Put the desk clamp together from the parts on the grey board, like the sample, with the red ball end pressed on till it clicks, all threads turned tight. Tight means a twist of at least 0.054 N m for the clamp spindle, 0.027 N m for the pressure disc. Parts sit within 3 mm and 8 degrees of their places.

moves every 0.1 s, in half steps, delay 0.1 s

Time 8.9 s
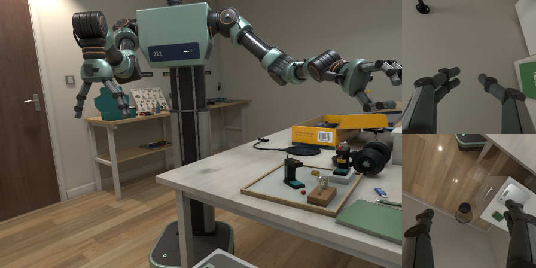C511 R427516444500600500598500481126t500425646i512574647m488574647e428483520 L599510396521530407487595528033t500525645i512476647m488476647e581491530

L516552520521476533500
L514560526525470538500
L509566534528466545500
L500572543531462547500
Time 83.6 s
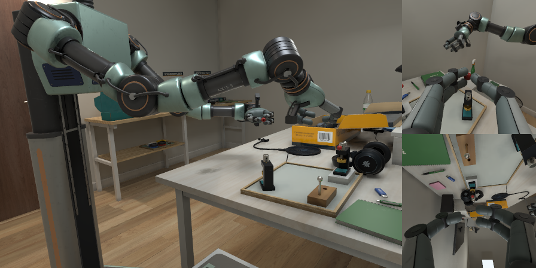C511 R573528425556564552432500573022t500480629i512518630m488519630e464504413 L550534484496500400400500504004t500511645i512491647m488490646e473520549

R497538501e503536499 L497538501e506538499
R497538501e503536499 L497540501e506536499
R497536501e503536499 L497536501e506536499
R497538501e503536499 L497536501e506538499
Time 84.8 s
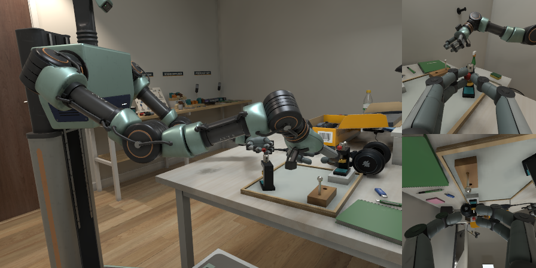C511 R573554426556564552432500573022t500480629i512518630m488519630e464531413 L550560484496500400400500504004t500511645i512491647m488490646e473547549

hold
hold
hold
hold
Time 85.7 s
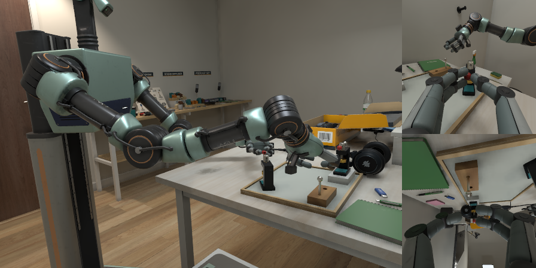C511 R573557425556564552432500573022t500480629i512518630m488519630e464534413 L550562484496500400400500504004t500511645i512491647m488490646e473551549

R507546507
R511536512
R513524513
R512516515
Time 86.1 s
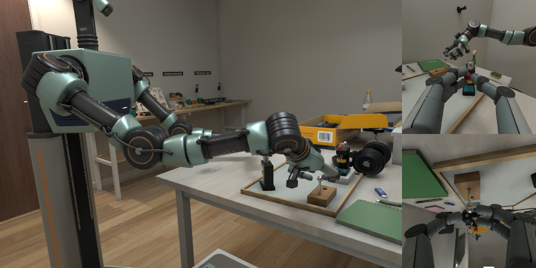C511 R575566426556564552433500574022t500480629i512519630m488519630e464534414 L550562484496500400400500504004t500511645i512491647m488490646e473551549

R508510513
R503504507
R499500502
hold
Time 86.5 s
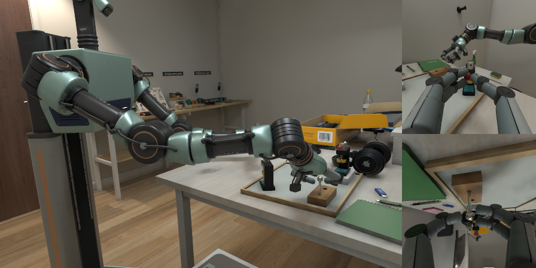C511 R577569429557564552433500574022t500480629i512519630m488519630e466532415 L550562484496500400400500504004t500511645i512491647m488490646e473551549

Rt500506500i500496500m500496500
hold
Ri500496500m500496500
Rt500503500i500496500m500496500
Rt500502500i500496500m500496500
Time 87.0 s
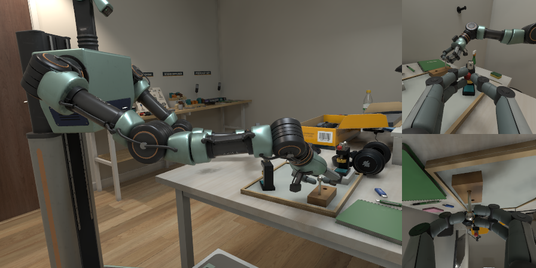C511 R577569428557564552433500574013t500485629i512515630m488515630e466532415 L550562484496500400400500504004t500511645i512491647m488490646e473551549

Rt500503500i500496500m500496500
Rt500503500i500496501m500496501
Rt500499500i500496501m500500501
Ri500495500m500501500
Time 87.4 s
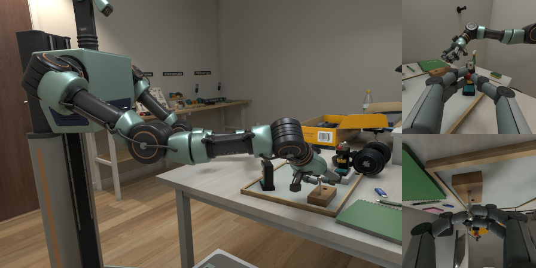C511 R577569428557564552433500574007t500487630i512511630m488512631e466532415 L550562484496500400400500504004t500511645i512491647m488490646e473551549

Rt500501499i500499499m500498499
Rt500505497i500499498m500496498
Rt500506497i500499498
Rt500504498
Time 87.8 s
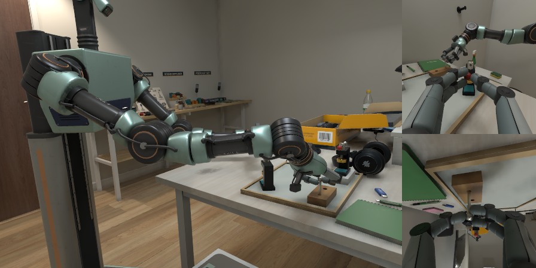C511 R577569428557564552433500574007t500487630i512510631m488511631e466532415 L550562484496500400400500504004t500511645i512491647m488490646e473551549

Ri500497498
hold
Rt500503499i500496498
Rm500496498
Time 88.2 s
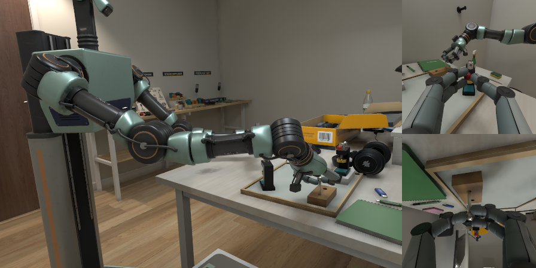C511 R577569428557564552433500574006t500488629i512510631m488511631e466532415 L550562484496500400400500504004t500511645i512491647m488490646e473551549

R497494501t500504498
R497480501
R497466501
R493458500t500503498
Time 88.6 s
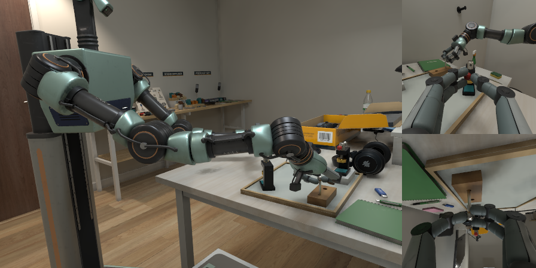C511 R577568428556564552433500574005t500488629i512510630m488510630e466532415 L550562484496500400400500504004t500511645i512491647m488490646e473551549

R489460502502506504500
R483472503510522521500
R478482507518538538500
R477486509523548546500
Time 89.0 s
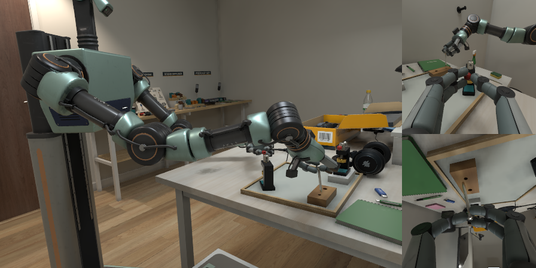C511 R576560429556566550438493579004t500488629i512509630m488510630e465533416 L550562484496500400400500504004t500511645i512491647m488490646e473551549

R475488510525552550500t500504498m500496498
R473490509525552552500i500497498
R474492507524554554500t500505498i500496498m500495498
R473494509524552551500
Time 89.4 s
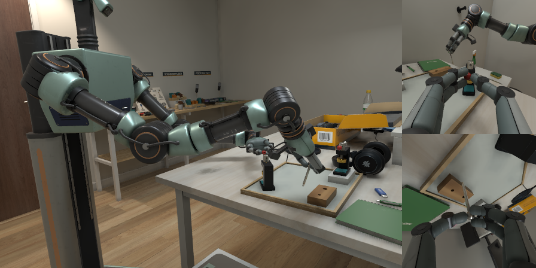C511 R570558430547577543480462590004t500489629i512509630m488510630e467532419 L550562484496500400400500504004t500511645i512491647m488490646e473551549

R473494509524554551500t500503499i500497499
R473496509524554551500i500498499m500496498
R471494507525554552500
R471496507525554552500
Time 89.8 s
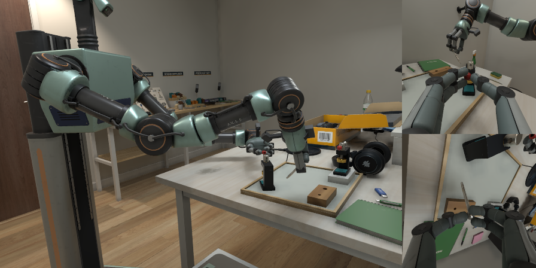C511 R565558432532585542532449580003t500489629i512508629m488510631e470527420 L550562484496500400400500504004t500511645i512491647m488490646e473551549

R471496507525552552500m500496497
R470498509524552551500
R467500510524554551500
R467500510524552551500
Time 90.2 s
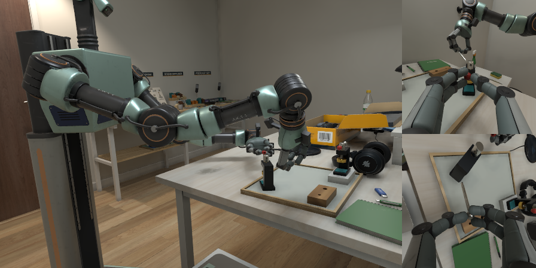C511 R559558434516586548577459548003t500489629i512508629m488510631e472522419 L550562484496500400400500504004t500511645i512491647m488490646e473551549

R467500510524552551500
R464502515525552550500
R464506519522546543500
R469506522512526525500
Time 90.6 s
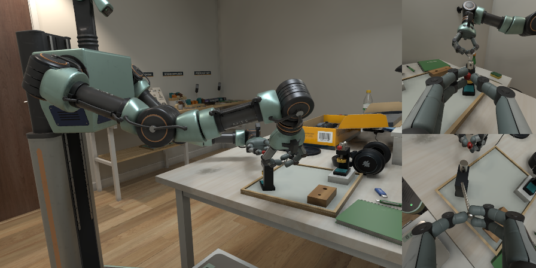C511 R552558437505580560599488507003t500489629i512508629m488510631e471524417 L550562484496500400400500504004t500511645i512491647m488490646e473551549

R473506523
R485504516
hold
R497498501t500502499i500499500m500495497
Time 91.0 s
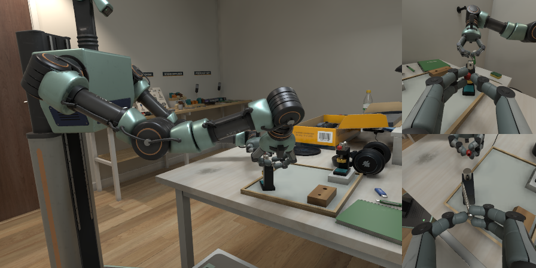C511 R547560441503577564600499495003t500489629i512508629m488510631e468530418 L550562484496500400400500504004t500511645i512491647m488490646e473551549

hold
hold
R498500503502510501500
R497504508502520501500
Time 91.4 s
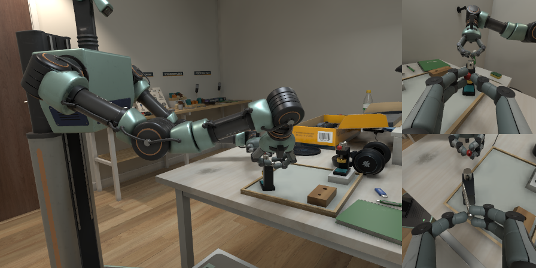C511 R547560441503577564600499496003t500489629i512508630m488510631e468530418 L550562484496500400400500504004t500511645i512491647m488490646e473551549

R495506508502524501500
R496504509502524501500
R498502511502516501500
R498500511
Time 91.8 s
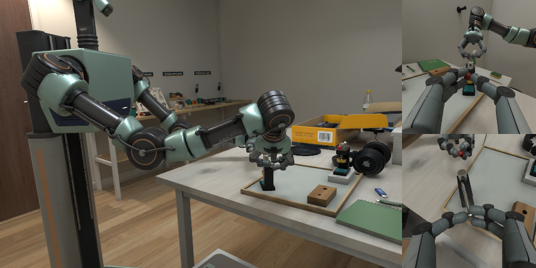C511 R547561443513576563598501479003t500489629i512508630m488510631e463537420 L550562484496500400400500504004t500511645i512491647m488490646e473551549

R497498508501502498500
R498498503
hold
hold
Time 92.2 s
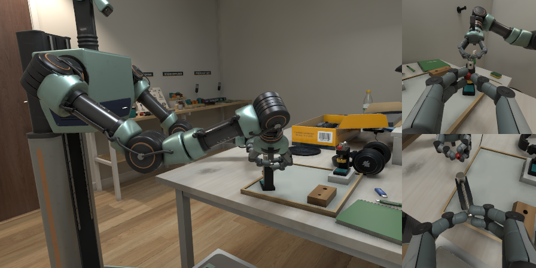C511 R547562445515576563597500476003t500489629i512508630m488510631e462539421 L550562484496500400400500504004t500511645i512491647m488490646e473551549

R498498503
R497498508500498500500
R498498511
R498496511
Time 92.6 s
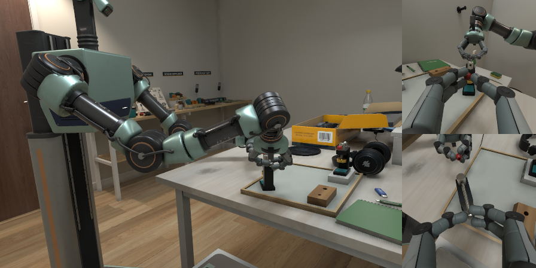C511 R547562446515576563597501477003t500489629i512508630m488510631e462539421 L550562484496500400400500504004t500511645i512491647m488490646e473551549

R498496511
R498498511
Rt500503499i500499500m500494496
R498498503
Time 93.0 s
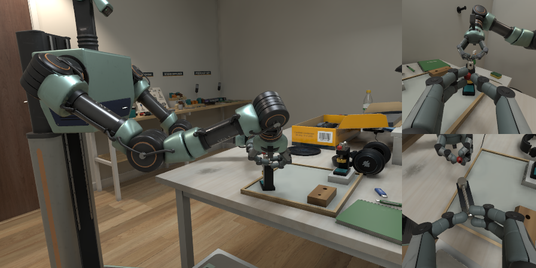C511 R547562448515576563597500477003t500489629i512508630m488510631e462539423 L550562484496500400400500504004t500511645i512491647m488490646e473551549

hold
hold
R498498506501500498500 L495496490497500501500
R498498513 L491496477496500499500
R497498515503500499500 L488498471494500498500
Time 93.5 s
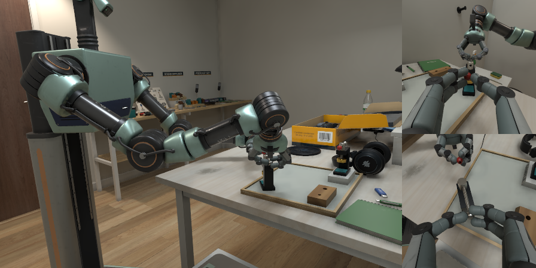C511 R547562449515576564597500477003t500489629i512508630m488510631e462539423 L549561483496500400400500504004t500511645i512491647m488490646e473551549

R497498515 L488496471493498500500
R499498516 L492496476
R499498516501498498500 L495496482497500498500
R498496511 L496498488
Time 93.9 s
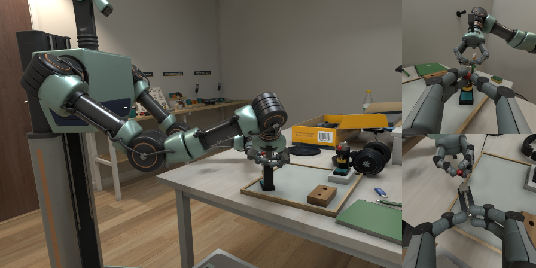C511 R547562452515575564597500477003t500489629i512508630m488510631e462540425 L548561477497495400400500503004t500511645i512491647m488490646e471552545

L497498491500500500500
hold
L497498498
hold
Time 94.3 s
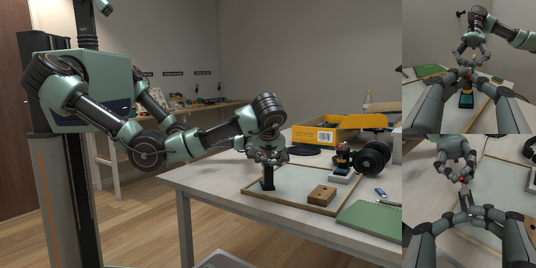C511 R547562453515575565598500478003t500489629i512508630m488510631e462540426 L548561475497495400400500503004t500511645i512491647m488490646e471552544

hold
L498496499
L498496496
hold
L498496496
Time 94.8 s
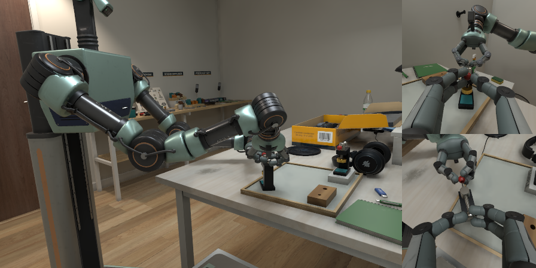C511 R547562453515575565598500478003t500489629i512508630m488510631e462540426 L547561474497495400400500503004t500511645i512491647m488490646e471552544

R497498501
L497498498
L497498498
R498498503 L498498496
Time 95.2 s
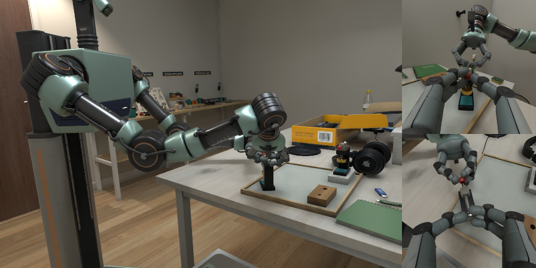C511 R547562453515575565598500478003t500489629i512508630m488510631e462540426 L547561474497495400400500503004t500511645i512491647m488490646e471552543

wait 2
Rt500504499m500493495
hold
Ri500498500
Rt500504498m500492495
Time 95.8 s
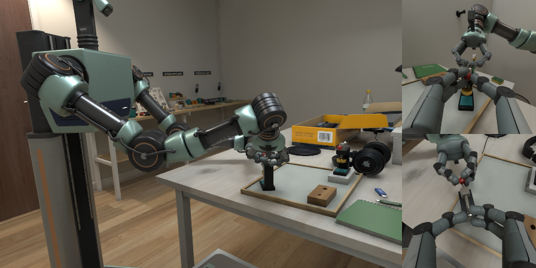C511 R547562453515575565598500478003t500489629i512508630m488510631e462540426 L547561473497495400400500503004t500511645i512491647m488490646e471552543

Rt500506497i500497499m500491494 Lt500496499i500503499m500503500
Rt500508496i500496498m500490493 Lt500492497i500507497m500506498
Lt500486494i500511495m500510496
Ri500495498m500489493 Lt500484492i500513494m500512495
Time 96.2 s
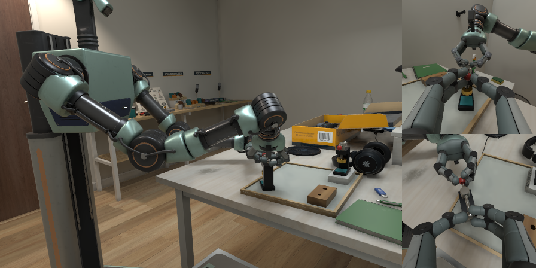C511 R547562453515575565598500478002t500490629i512507630m488510631e462540426 L547561473497495400400500503003t500511645i512491647m488491646e471552543

hold
hold
hold
R498498503 L498496496
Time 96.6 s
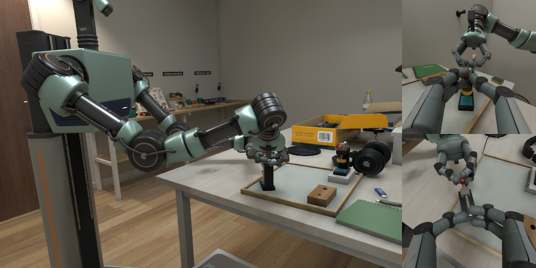C511 R547562453515575565598500478002t500490629i512507630m488510631e462540426 L547561473497495400400500503000t500509644i512492646m488492646e471552543

L497496493
R498498506
L497498493
L497498493
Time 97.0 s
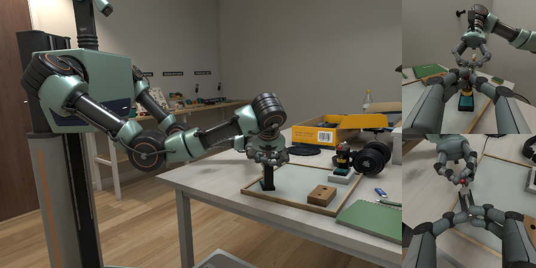C511 R547562453515575565597500478002t500490629i512507630m488510631e462540426 L547561473497495400400500503000t500509644i512493646m488492646e471552543

Rt500509495i500494497m500492496
hold
hold
R497496508 L497496491
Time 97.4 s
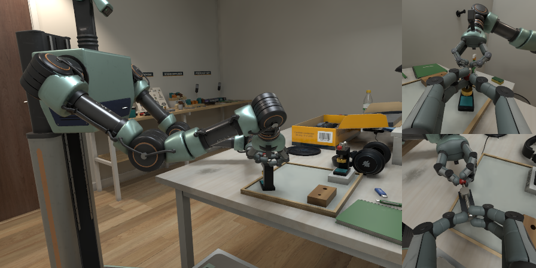C511 R547562454515575565597500478001t500490629i512507629m488510631e462540426 L547561473497495400400500503000t500509644i512493646m488492646e471552543

R498496511
L496496488
R498498511 L497498486
R498498513 L497498486
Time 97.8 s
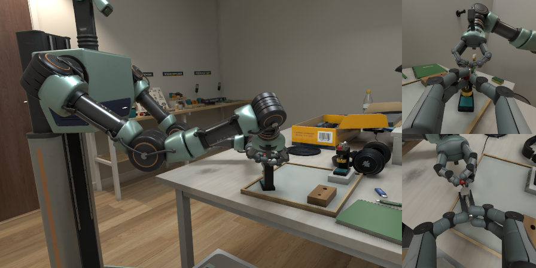C511 R547562454515575565597500478001t500491629i512507629m488510631e462540426 L547561472497495400400500503000t500509644i512493646m488492646e471552543

L497496486
R497498515 L495496485
L497496483
hold
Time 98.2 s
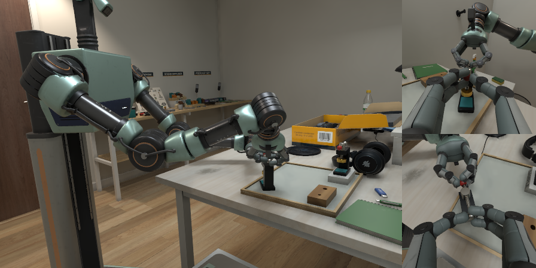C511 R547562454515575565597500477000t500491629i512507629m488510631e462540427 L547561472497495400400500503000t500509644i512493645m488492645e471552542

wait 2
L496496488
R498498511 L497496491
R497498508 L495496492
R498498506 L496496495
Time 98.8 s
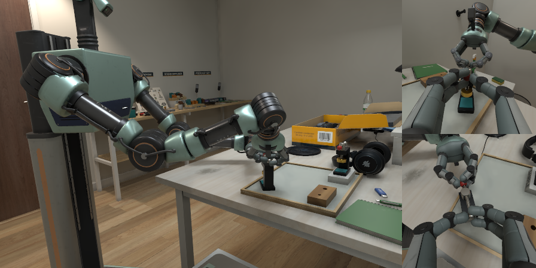C511 R547562454515575565597500477000t500491629i512507628m488510631e462540427 L547561472497495400400500503000t500509644i512493645m488492646e471552542

hold
hold
R498496503t500507496i500496499 L498498496t500488494i500510496m500509496
Rt500505496i500497499m500493496 Lt500490495i500508497m500507497
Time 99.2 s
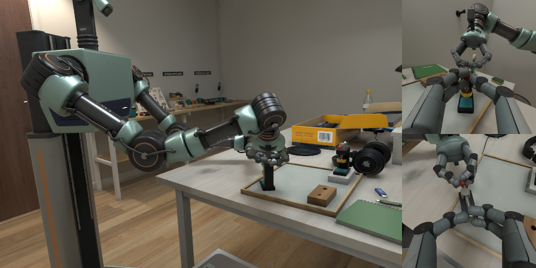C511 R547562454515575565597500478000t500491629i512506628m488510631e462540427 L547561472497495400400500503000t500509644i512493645m488493645e471552542

Rt500504497i500498500 L498498499t500492497i500507498m500505498
R497498501m500494497 L497498501t500493497i500506498m500504498
Rt500503498i500499500 L497498501i500505498
R498498499m500495497 L497498501t500493497i500505498m500504498
Rt500502499i500500501m500496498 Lt500497498i500502499m500501499
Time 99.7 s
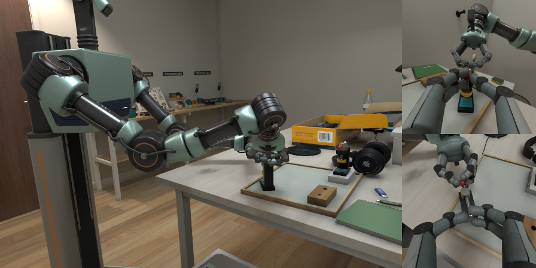C511 R547562454515575565598500478001t500490629i512506629m488510631e462540426 L547561472497495400400500503000t500510645i512493646m488492646e471552542

Lt500503500i500496500m500496500
Rt500502499 Lt500507501i500492501m500492501
Lt500507501i500491501m500492501
Lt500506501i500492501m500493501
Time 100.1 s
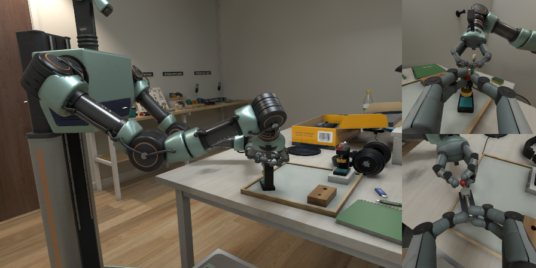C511 R547562454515575565598500478002t500490629i512507629m488510632e462540426 L547561472497495400400500503008t500513645i512489646m488488646e471552542

Lt500503500i500493500m500495500
Rt500502499i500501501 Lt500501500i500497500m500498500
Rt500501499m500497497 Li500501500m500501500
Rt500501500i500500501m500499499 L497496501
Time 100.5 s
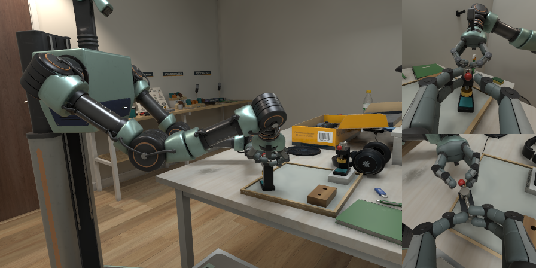C511 R547562454515575565598500478002t500490629i512507629m488511632e462540426 L547561472497495400400500503018t500517645i512482647m488482647e471552542

Rt500499500i500501500m500501500
Rt500498500i500502500m500502500
Rt500496500i500504500m500503500
Rt500495500i500505500m500504500
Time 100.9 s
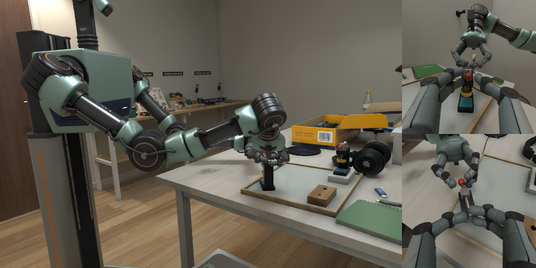C511 R547562454515575565598500478005t500488629i512508629m488512632e462540426 L547561472497495400400500503017t500518646i512484647m488484647e471552542

Rt500495500i500507501m500505499
Ri500506501m500503499
Rt500498500i500505501
hold
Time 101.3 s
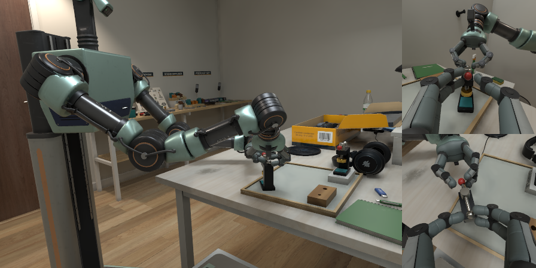C511 R547562454515575565598500478015t500483629i512514630m488517631e462540426 L547561472497495400400500503017t500518646i512484647m488484647e471552542

R497496501
R496490495
R495482492t500505500i500496500m500495499
R495478490503498499500t500506500i500495500m500494499
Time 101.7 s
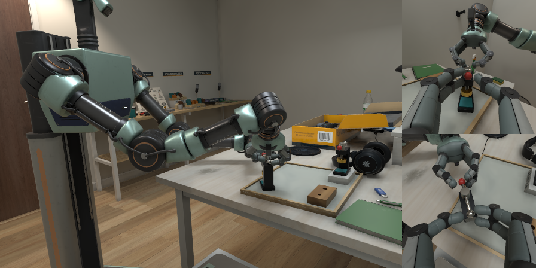C511 R547561453515575565598500478017t500483629i512516631m488517631e462540426 L547561472497495400400500503017t500518646i512484647m488484647e471552542

R495480492504496501500
R496480507512490500500t500504500i500495500m500495500
R496482524517484499500t500503500i500495500m500495500
R497484534520482499500t500503500i500495500
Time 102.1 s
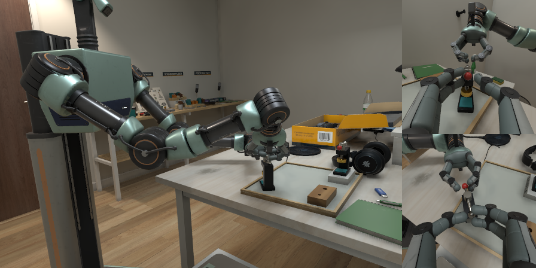C511 R546556454511570570599501483004t500489629i512511631m488510630e464538424 L547561472497495400400500503017t500518646i512484647m488484647e471552542

R497486541521482497500t500503500i500495500m500495500
R498490544523480498500t500504500i500496500m500496500
R496494543523480498500t500499500i500499500m500500501
R497498534520484499500t500502499i500498499m500499499
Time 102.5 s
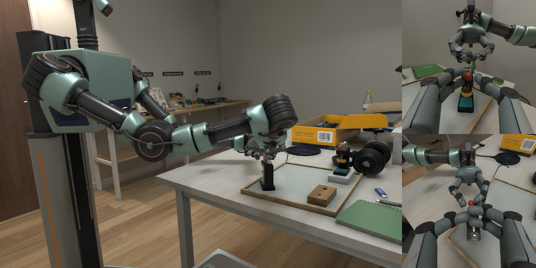C511 R546554463501558581600502498000t500493630i512505631m488505631e467533425 L547561472497495400400500503017t500518646i512484647m488484647e471552542

R497504522516486498500t500503498i500497499m500497499
R498502511i500497498m500497498
R496498502503498499500
Rt500501500i500499500m500499500
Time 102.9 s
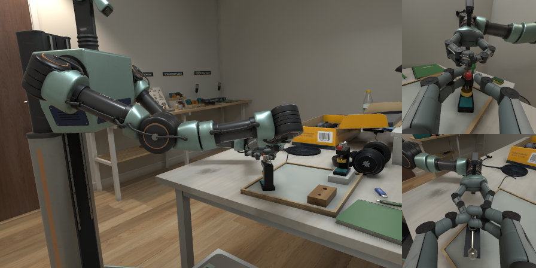C511 R546555467494550586600500506000t500494628i512504630m488504630e470528425 L547561472497495400400500503017t500518646i512484647m488484647e471552542

hold
R497500501 L497498501502500501500
R497504501 L499496502510500499500
R497508501 L498492499520500499500
